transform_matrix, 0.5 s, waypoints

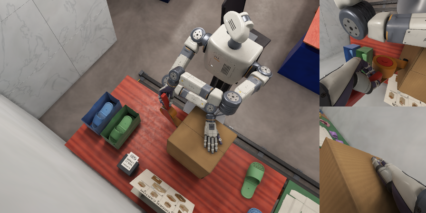R 480 228 287, 34 27 -90, 70 57 43, 31, tips 59 102 74, 27 143 97, 4 154 101, -18 145 98, -40 123 85. L 520 -109 460, 67 46 -59, 17 68 72, 16, tips 21 -30 125, 20 -64 126, 4 -58 124, -12 -54 121, -27 -57 109. Base. Camera 976 222 1718, -30 -26 -92, -65 76 -1
right matrix: -0.629 0.700 0.339 0.480 0.778 0.566 0.272 0.228 -0.001 0.435 -0.901 0.287; gripper: 0.031; thumb: 0.059 0.102 0.074; index: 0.027 0.143 0.097; middle: 0.004 0.154 0.101; ring: -0.018 0.145 0.098; little: -0.040 0.123 0.085
left matrix: -0.724 0.165 0.669 0.520 0.576 0.679 0.455 -0.109 -0.379 0.715 -0.587 0.460; gripper: 0.016; thumb: 0.021 -0.030 0.125; index: 0.020 -0.064 0.126; middle: 0.004 -0.058 0.124; ring: -0.012 -0.054 0.121; little: -0.027 -0.057 0.109
base: 0.000 0.000 0.000

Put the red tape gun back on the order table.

right matrix: -0.624 0.712 0.321 0.481 0.781 0.571 0.253 0.227 -0.003 0.409 -0.912 0.280; gripper: 0.016; thumb: 0.055 0.104 0.075; index: 0.026 0.139 0.101; middle: 0.003 0.150 0.106; ring: -0.018 0.144 0.100; little: -0.040 0.123 0.084
left matrix: -0.726 0.168 0.667 0.521 0.595 0.640 0.486 -0.105 -0.346 0.749 -0.565 0.469; gripper: 0.001; thumb: 0.008 -0.062 0.110; index: 0.020 -0.041 0.117; middle: 0.004 -0.054 0.122; ring: -0.012 -0.053 0.120; little: -0.027 -0.056 0.109
